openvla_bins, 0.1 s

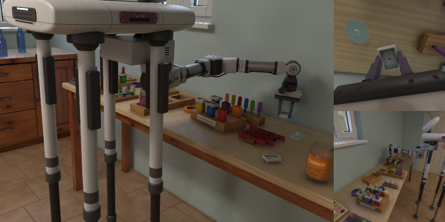R 563 15 1531, -5 95 32, -89 -19 42, 37. Base. Camera 1407, 4 -95 -31

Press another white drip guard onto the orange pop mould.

127 112 123 128 115 124 66 128 128 128
